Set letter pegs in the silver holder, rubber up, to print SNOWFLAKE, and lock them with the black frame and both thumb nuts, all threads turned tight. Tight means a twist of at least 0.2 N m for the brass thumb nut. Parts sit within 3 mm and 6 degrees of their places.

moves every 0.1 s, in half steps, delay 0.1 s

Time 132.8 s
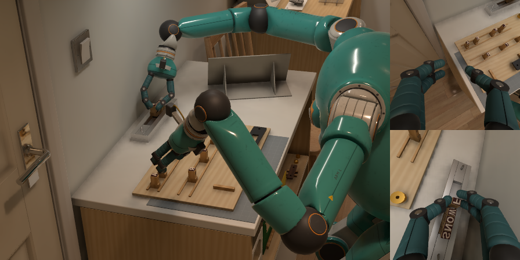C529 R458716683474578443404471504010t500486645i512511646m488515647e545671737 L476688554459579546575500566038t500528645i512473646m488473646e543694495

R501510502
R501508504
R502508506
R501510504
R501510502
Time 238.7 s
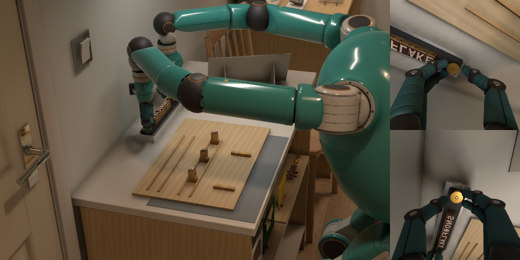C529 R470719707500600500600500508022t500480645i512519646m488519646e543665724 L455721657500600500516500401022t500520645i512481646m488481647e493665593

R500506500t500503500i500501500m500496500 Li500501500m500501500
R500504500500508500500t500504499i500496499m500496499 L499504498500508500500t500496499i500504499m500505499
R500502500500548500500t500512495i500489496m500490496 L499502498500548500500t500490496i500509497m500510496
R498502501500592500500t500518492i500484494m500485494e501496497 L497502497500592500500t500484493i500513495m500514494
R498500501501614502500i500486495 L497500499500612500500t500486494m500513495
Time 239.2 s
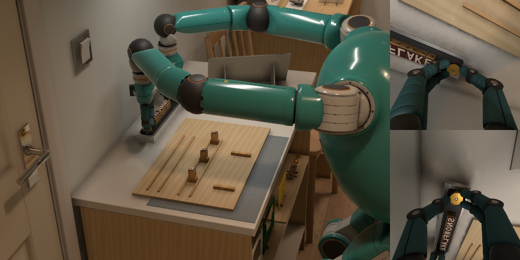C529 R471720707501600500597499474016t500484644i512518646m488516646e543666724 L454722657500600500481500402016t500516644i512484646m488483646e493666593

R500500500501618502500t500517493i500484495m500485495 L497500499500616500500t500486494i500513495m500514495
R503500501501616502500t500516493m500486495 L496500502500618500500
R503500501501616502500i500485495e503496505 L496500502500618500500
R503502501501618502500t500515493i500487495m500488495 L497500503501618502500i500511496
R503500501500618500500t500513495i500489496m500490496 L499500503501616502500
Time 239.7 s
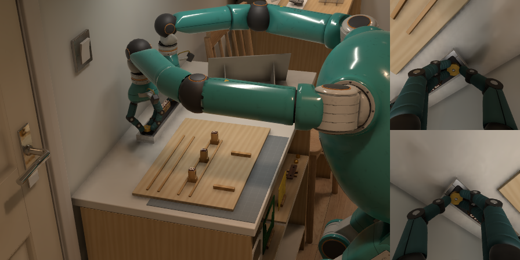C529 R471720707500600500520500402015t500484644i512517646m488515646e543665725 L453722657500600500404500472015t500516644i512485646m488483646e493666594

R502500499500616500500t500514494i500488496 L500500504501616502500
R502502499501616502500t500511496i500490497m500491497e501496502 L500500504500616500500
R502502499501616502500t500509497i500493498m500494498 L502500504500618500500
R502500499500618500500t500510496i500492497m500493497 L502500504501618502500m500511496
R502502499500618500500 L502500504501616502500
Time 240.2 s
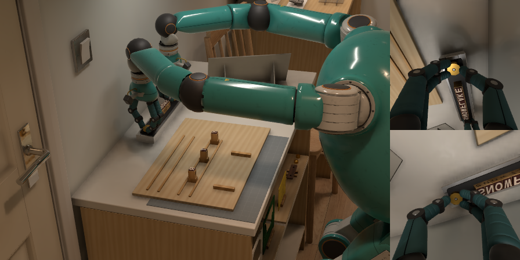C529 R472720707500600500422500438017t500483645i512517646m488517646e544665726 L454722658500600500432500573014t500516644i512484646m488485646e494666595

R501502497501610502500t500512495m500490496e501498502 L501500502500608500500
R502502499501568502500t500509496i500495498m500491497 L501500502500568500500t500488496m500509497
R501502502500524500500t500511496i500494498m500489496 L500500500500526500500m500508497
Rt500512495i500493497m500487495 Lm500507497
R499504503i500493498 Lt500489496m500506498
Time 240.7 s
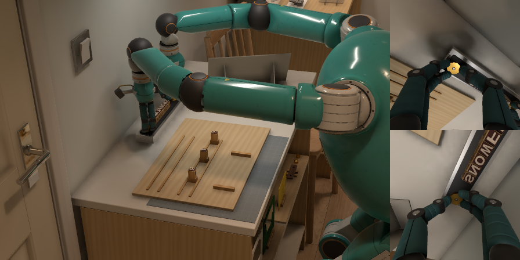C529 R472720706500600499401500485012t500486643i512514645m488517646e544665726 L454722658500600500477500597014t500516644i512483646m488486646e494665595

Rt500507498i500497499m500490497 Li500512496
R500500500t500502500i500500501m500494498 Lt500490496m500505498
Rt500499501i500502501m500496499
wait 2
R500500500t500502500i500499500m500495499
Ri500499500
hold
Rt500503499m500495499
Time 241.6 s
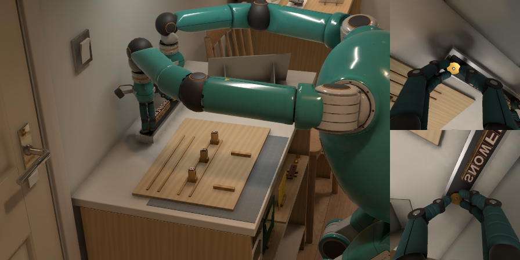C529 R472719706500600500401500485014t500485644i512515646m488516646e544665726 L454722658500600500477500597015t500516644i512483646m488486646e494665595

hold
Rt500501500m500498499 Lt500495498i500506498m500503499
Rt500499500i500501500m500501500 Lt500501500i500499500m500499500
Rt500498500i500502500m500502500 Lt500502500i500498500m500498500
Rt500497500i500503500m500503500 Lt500503500i500497500m500497500
Rt500496500i500504500m500504500 Lm500497500
Rm500503500
Rt500498500
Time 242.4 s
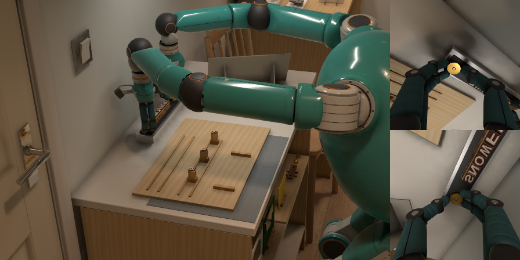C529 R472719706500600500401500485023t500480644i512519646m488521646e544665726 L454722658500600500478500597022t500520644i512479647m488482646e494665595

Rt500498501i500502501
R499498503t500498501 L500496500
R499494503 L500488500
R501492502500494500500t500499500i500501500 L498488501500472500500t500501500m500498500
R501496502500486500500t500499500 L496494502500432500500t500502501
R498500501500480500500 L496500502500408500500t500502501m500498500
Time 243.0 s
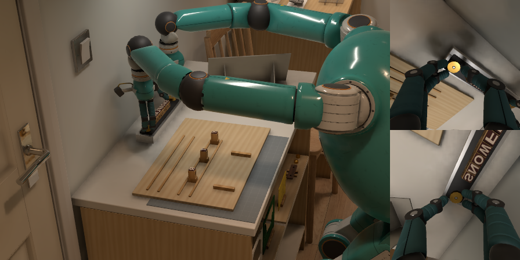C529 R472718707500600500402500482026t500478645i512521647m488521646e544664726 L454720658500600500463500593023t500520644i512479647m488481646e494664595

R498502501500478500500 L498500501500400500500t500502501m500498500
R500500500500476500500 L497500499500398500500
R501500502500476500500 L496500500499398498500
R499500503500478500500 L497502497499398498500
R498500501500478500500 L499502498500400500500
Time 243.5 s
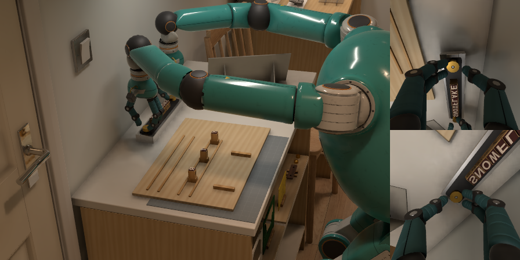C529 R472718707500600500408500461026t500478645i512521647m488521646e544665726 L453720658500600500403500524026t500522645i512479647m488479646e494664596

R497502499500478500500 L497502495500400500500
R497504497500478500500 L501502493500400500500
R497506497500484500500 L504506494500424500500
R497508499 L501510497500466500500
R498508501 L500508500
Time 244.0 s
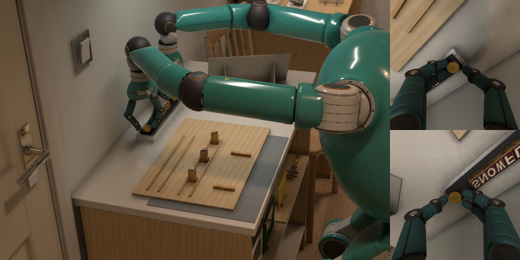C529 R471719707500600500416500446026t500478645i512521647m488521646e543665725 L453721657500600500414500449026t500522645i512479647m488478646e494665594

hold
hold
hold
R499502498 L500502500
R500504500 L500504500
R500506500 L500506500
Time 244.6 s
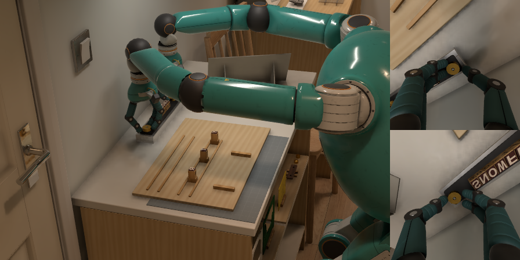C529 R471720707500600500416500446027t500477645i512521647m488521646e543666725 L453722657500600500416500446027t500522645i512479647m488478646e494666594

R500504500
R500500500 L500500500i500499500
Ri500501500
hold
hold
hold
hold
hold
L500502500
L500504500
L500506500
L500500500
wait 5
R503498501 Li500500501
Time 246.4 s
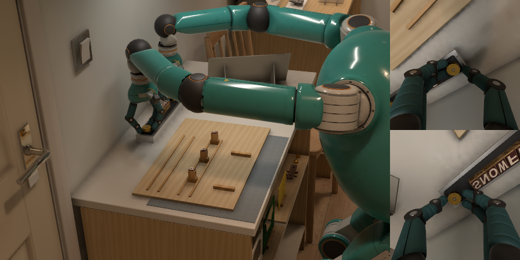C529 R471721707500600500416500446027t500477645i512522646m488521646e543666725 L453722657500600500416500446027t500522645i512479646m488479646e494666594

R505498502t500504500i500496500m500496500 L502498499t500496500i500503500m500503500
Rt500505500m500495500 Lt500495500i500504500m500504500
Rt500505500i500496500 Lt500495500i500505500
Rt500505500i500496500m500495500 Lt500495500i500505500m500504500
Rt500499500i500496500m500499500 Lt500499500i500501500m500499500
Rt500505498i500497499m500496499 Lt500490496i500507497m500507498
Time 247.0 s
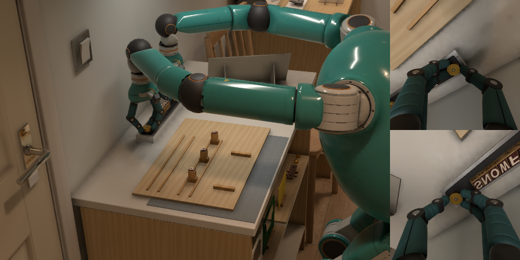C529 R471720707500600500416500446019t500481646i512517647m488517647e544666726 L453722657500600500416500446019t500518646i512482647m488481647e493665594

Rt500516493i500490496m500489495 Lt500481491i500515494m500515494
Rt500525488i500483493m500481492 Lt500474486i500520491m500521491
Rt500527486i500481491m500480491
Ri500480492 Lt500475487i500519492m500520492
hold
Rt500525487
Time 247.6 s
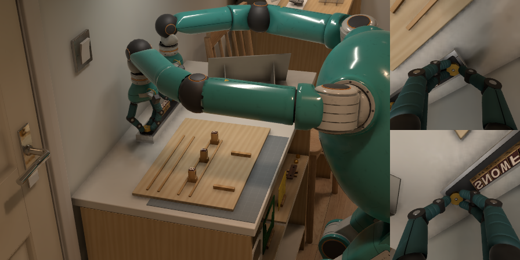C529 R471721707500600500416500446014t500484645i512516646m488515646e544666726 L453722657500600500416500446014t500515644i512485646m488483646e493666594

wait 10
L501498502500516500500
L501498502500536500500
L501498502500542500500
L500498500500544500500
L500498500500544500500
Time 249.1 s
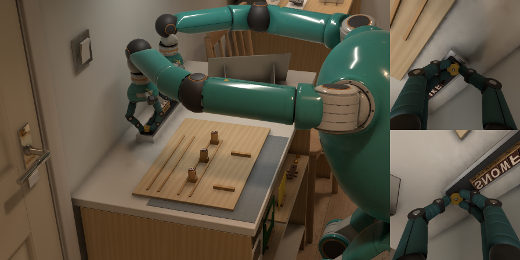C529 R471721707500600500416500446014t500484645i512516646m488515646e544666726 L453722657500600500404500473013t500515644i512485646m488485645e494666594

L502498499500542500500
L502498499500532500500
R502498499 L500498500500522500500
L500498500500516500500
L500498500500516500500
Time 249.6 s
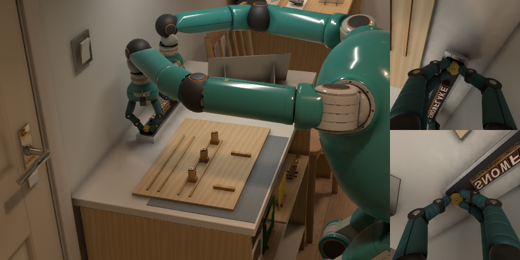C529 R471721707500600500416500446014t500484645i512516646m488515646e544666726 L453722657500600500400500499014t500515644i512484646m488485645e494666595

L502498499500516500500
Ri500480491 L502498499500516500500
L500498500500516500500i500521491m500517493
L500498500500516500500
R500500500 L500500500500496500500
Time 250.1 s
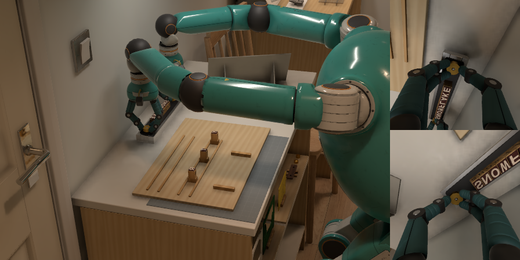C529 R471721707500600500416500446014t500484645i512516646m488515646e544666726 L453722658501600500401501512014t500515644i512483646m488485646e494666595

hold
hold
hold
hold
R502498499500518500500
R502498499500536500500
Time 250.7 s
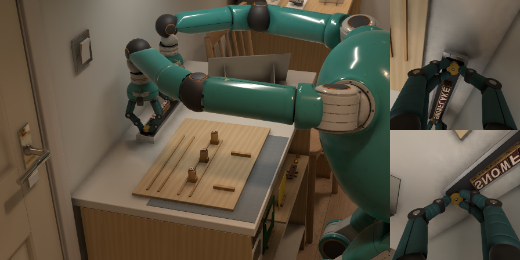C529 R471721707500600500415500448014t500484645i512516646m488515646e544666726 L453722657501600500400501507014t500515644i512483646m488485646e494666595

R500500500500542500500
R500500500500544500500
R500498500501544502500
R500500500501544502500 L502500499500502500500
R500500500500544500500
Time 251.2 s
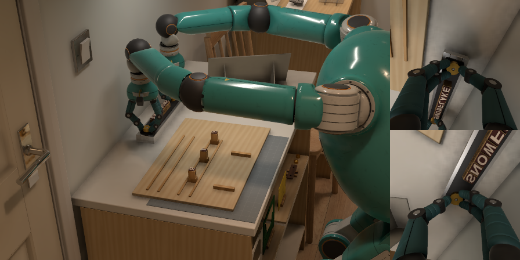C529 R472721707499600500401499489013t500485644i512515645m488515646e544667726 L453722657501600500400501508014t500515644i512484646m488485646e494666595

R500498500500542500500
R498498501500534500500
R499500503500522500500e497492497
R499498503500516500500
R499498503501516502500
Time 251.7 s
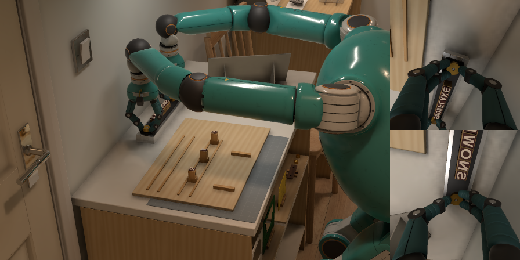C529 R472721706500600500401500514013t500484644i512514645m488515646e544666726 L453722657501600500400501508014t500515644i512484646m488485646e494665595

R499500503501516502500
R499498503500516500500
R499498503502516499500
R499498503502516499500
R499498503500518500500
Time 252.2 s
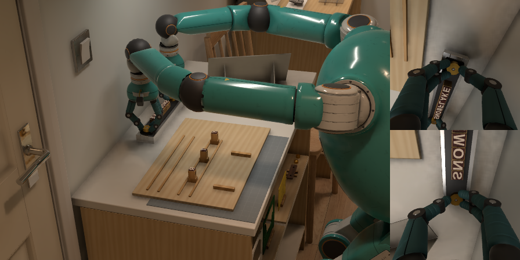C529 R472721706500600500404500527014t500484644i512514645m488516646e544666726 L453722657501600500400501508014t500515644i512484646m488485646e494665595

R500500500500496500500 L500500500500500500500
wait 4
Rt500516493i500489495m500486495 Lt500484493i500515494m500511496
Rt500504499i500497499m500497499 Lt500496499i500504499m500503499
Rt500499500i500501500m500501500 Lt500501500i500499500m500499500
Rt500498500i500502500m500502500 Lt500502500i500498500m500498500
Rt500497500i500503500m500503500 Lt500503500i500497500m500497500
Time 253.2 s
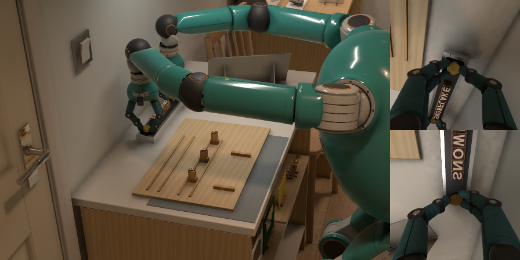C529 R472721706500600500404500526017t500482645i512515646m488518646e543666725 L453722658501600500400501507017t500517645i512482647m488484646e494665595

Rt500496500i500505500m500504500 Lt500504500i500496500m500495500
Rt500495500i500506500m500504500 Lt500505500i500495500m500494500
Ri500506501 Lt500504500i500497500m500494500
Ri500503501 Li500499500m500497500
hold
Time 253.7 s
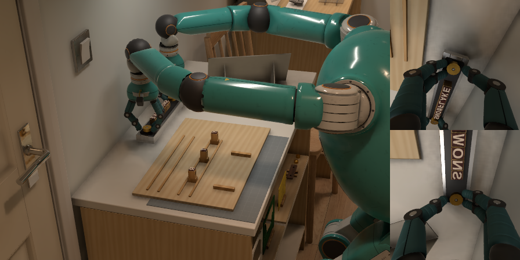C529 R472721706500600500404500527028t500477645i512522646m488522646e544666726 L453722657501600500400501508028t500523645i512477647m488478646e494665595

R500494500t500494500i500505500m500505500 L500494500t500506500i500495500m500495500
R500478500i500506500 L500478500
R504460500499500503500 L503458497501500502500i500496500
R521442502500500509500i500502500m500502500 L515442484505500506500
R539438504498500514500 L527438472511500510500
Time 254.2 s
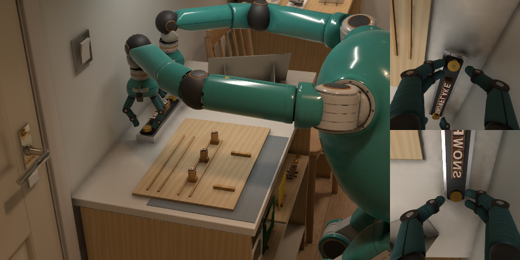C529 R473715706498600500404499527040t500471645i512528647m488527646e546663729 L454716657500600501400499508040t500529645i512472647m488472646e493661591

R553452506498500521500 L537450461516500515500
R562472507497500523500e580486578 L544468456516500517500
R567478507495500527500 L548476451519500518500
R573474506494500529500 L555476446522500519500
R573476506495500527500 L555476448520500519500
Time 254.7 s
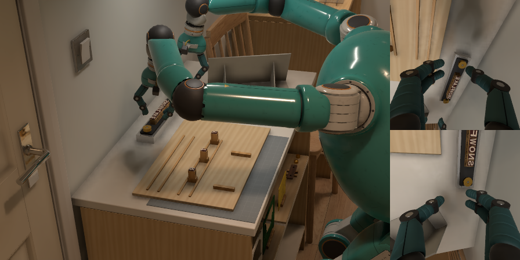C529 R486704708479598499406480527040t500471645i512528647m488528646e562659745 L463705647485598515401484506040t500529645i512472647m488472646e491658567

R557482505496500520500 L543482460515500513500
R534490502499500512500 L525490478510502507500
R512498501 L509498491503502503500
hold
hold
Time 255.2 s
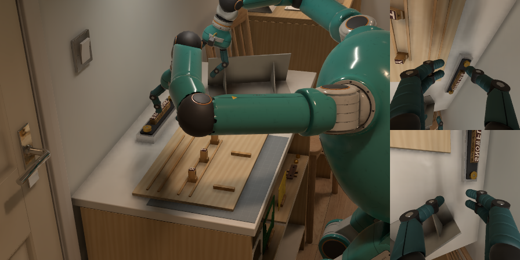C529 R498700709462593497411465528040t500471645i512528647m488528646e579658754 L472701639474593527404472504040t500529645i512472647m488472646e494657549

R500500500
hold
hold
R500500500
hold
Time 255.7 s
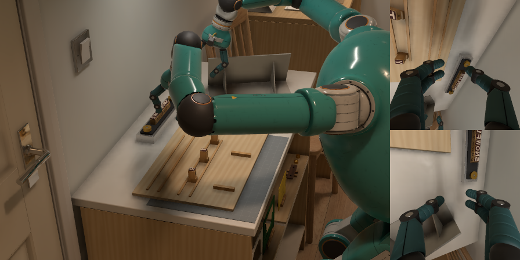C529 R498700709463593497410465528040t500471645i512528647m488528646e579658754 L472701639474593526404472504040t500529645i512472647m488472646e493657550

hold
hold
hold
hold
hold
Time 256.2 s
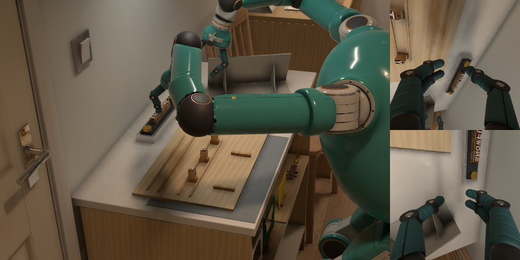C529 R498700709463593497410465528040t500471645i512528647m488528646e579658754 L472701639474593526404472504040t500529645i512472647m488472646e494657550

done
